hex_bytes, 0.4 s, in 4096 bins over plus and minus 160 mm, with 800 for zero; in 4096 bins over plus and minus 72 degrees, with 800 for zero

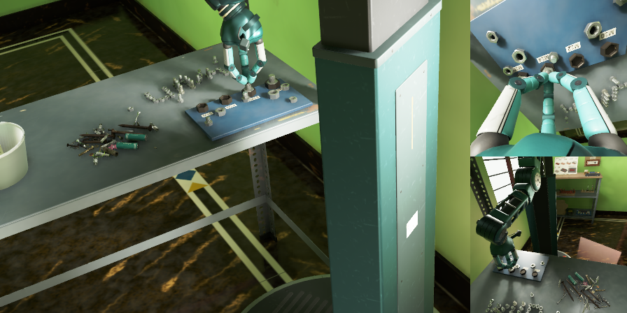R -71 810 1602, 0 100 0, -91 0 42, 1, tips 0 -8 153, 8 4 153, -8 4 153. Base. Camera 1566, -6 54 84, 99 12 0

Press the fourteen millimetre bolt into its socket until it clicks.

8037FE885800800800FFF8008327E47CD7DE7D782F7DF7D8800800800
